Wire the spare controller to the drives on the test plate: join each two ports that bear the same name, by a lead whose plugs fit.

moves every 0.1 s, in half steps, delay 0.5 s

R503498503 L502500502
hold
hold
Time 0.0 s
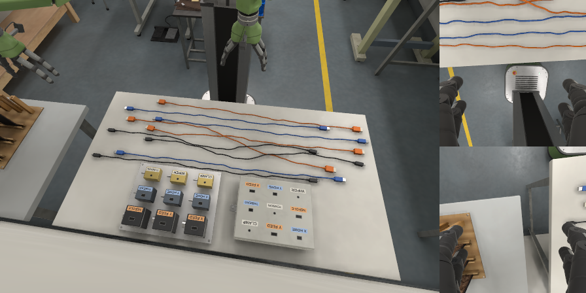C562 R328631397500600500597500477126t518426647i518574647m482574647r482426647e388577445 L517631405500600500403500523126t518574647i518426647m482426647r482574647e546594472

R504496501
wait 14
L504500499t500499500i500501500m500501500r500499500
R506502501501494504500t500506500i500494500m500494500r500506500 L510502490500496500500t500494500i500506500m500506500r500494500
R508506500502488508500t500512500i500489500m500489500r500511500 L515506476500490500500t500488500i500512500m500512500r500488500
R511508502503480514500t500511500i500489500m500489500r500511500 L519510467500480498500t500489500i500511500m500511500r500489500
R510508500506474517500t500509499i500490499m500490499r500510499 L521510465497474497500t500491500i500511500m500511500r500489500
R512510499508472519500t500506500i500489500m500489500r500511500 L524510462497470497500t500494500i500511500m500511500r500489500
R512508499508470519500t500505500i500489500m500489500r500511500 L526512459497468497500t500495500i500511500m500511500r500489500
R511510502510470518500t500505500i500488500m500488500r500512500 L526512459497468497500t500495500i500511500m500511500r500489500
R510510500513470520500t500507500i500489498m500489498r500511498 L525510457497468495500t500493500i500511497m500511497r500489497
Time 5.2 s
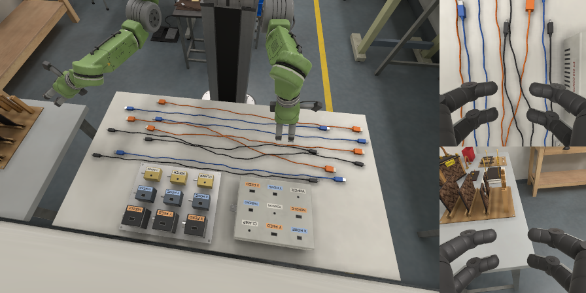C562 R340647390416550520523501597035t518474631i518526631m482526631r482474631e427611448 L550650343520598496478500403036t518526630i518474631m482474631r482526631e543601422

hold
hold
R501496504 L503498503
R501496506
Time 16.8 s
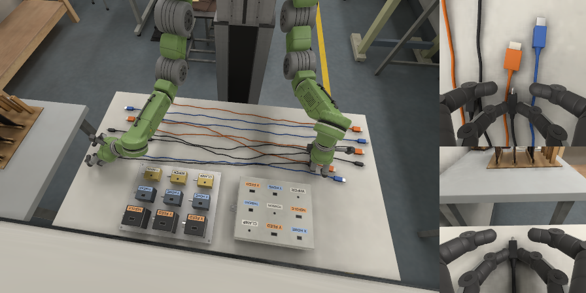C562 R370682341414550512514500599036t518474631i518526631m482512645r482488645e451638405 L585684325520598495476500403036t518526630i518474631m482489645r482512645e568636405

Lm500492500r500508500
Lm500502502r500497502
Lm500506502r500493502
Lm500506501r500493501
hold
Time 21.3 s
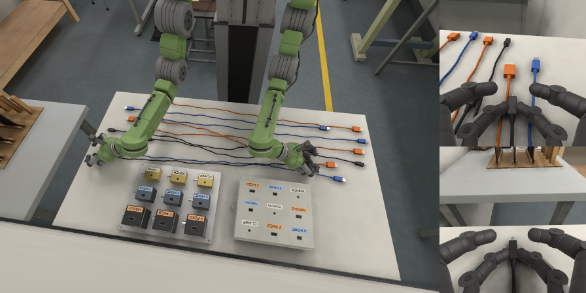C562 R370682341414550512514500599036t518474631i518526631m482512645r482488645e451638405 L582681326586550493492500400036t518526630i518474631m482488645r482512645e554638403

R510454500495504495500 L494456501497496505500
R516430500490510492500 L491436498491492512500
R525418501483516488500 L491428496486486518500
R532408495478520485500 L488422492484480520500
R539406493476522483500 L485418487483478522500
R547408491475524481500 L482420484481478525500
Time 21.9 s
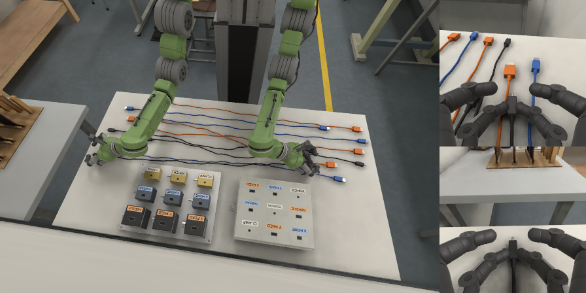C562 R370680341414550512515501599036t518474631i518526631m482512645r482488645e451639405 L582680326586550493493499400036t518526630i518474631m482488645r482511645e554638403

R551410488475524481500 L481422482481478525500
R557414487475524481500 L479424478481478525500
R559420489477522481500e498474474 L477428479483480522500e496434464
R547442491482518486500e499470469 L482448484488486517500e497444476
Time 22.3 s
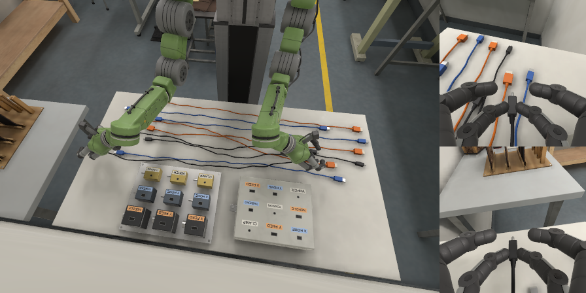C562 R375664341420559514525510596036t518474631i518526631m482512645r482488645e451638404 L579665325580560496503490401036t518526630i518474631m482488645r482511645e554633401

R532466495490512490500e499476478 L488468491492490510500e498464484
R522478497494508493500e501480485 L490478494494494508500e497476486
R520480498494508493500e501484487 L492480494495494507500e499480488
R522478497492508494500e502482489 L492480494495494507500
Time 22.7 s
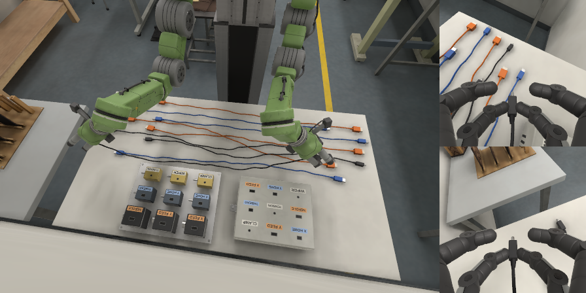C562 R386646338432572514542523588036t518474631i518526631m482512645r482488645e451632397 L574649320568573498521478405036t518526630i518474631m482488645r482511645e553622393

R522480497493506495500 L492480494494494508500
R524478497492506494500 L492478494494494508500
R538472495488512491500 L485470487491492512500
R558458493483516488500 L475458479487486515500
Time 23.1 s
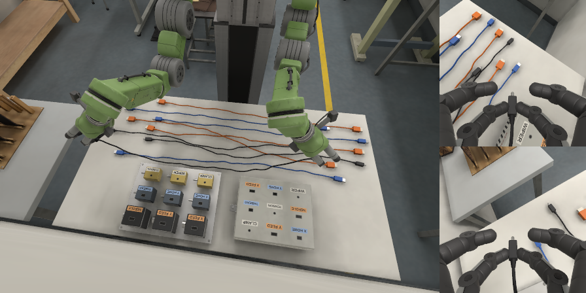C562 R394638336439578513552528581036t518474631i518526631m482512645r482488645e451628392 L570641317561579498531473409036t518526630i518474631m482488645r482511645e553613390

R576448491478520485500 L468452475484484520500
R585448487473522481500 L460452468483482522500
R590456481473522481500 L452454462481480525500
R594464479473522481500 L447460457481480525500
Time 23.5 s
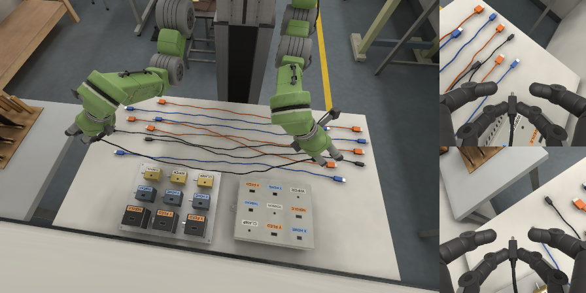C562 R398634335443581511557530577036t518474631i518526631m482512645r482488645e451624391 L568637315557582498537472412036t518526630i518474631m482488645r482511645e552609388

R596472478475522479500 L445466455481480525500
R597480478475522479500 L440474454479480525500
R599484477473522480500 L438480455479480525500
R599490477473524481500 L438488455479480525500
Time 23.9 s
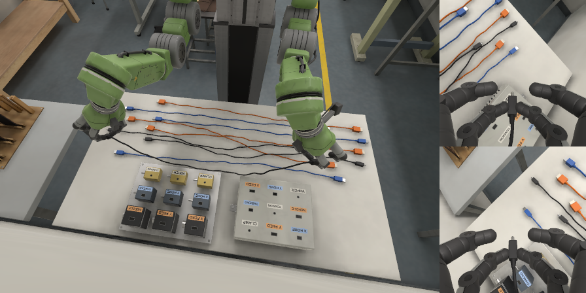C562 R412626332453588506570533563036t518474631i518526631m482512645r482488645e456607395 L561628309546589494551468420036t518526630i518474631m482488645r482511645e551600382

R601494477475524481500 L438492453479480525500
R601498477475522479500 L437498451479480525500
R599506477473522480500 L437504449479480525500
R597518478473522480500e530522514 L437512449479480525500
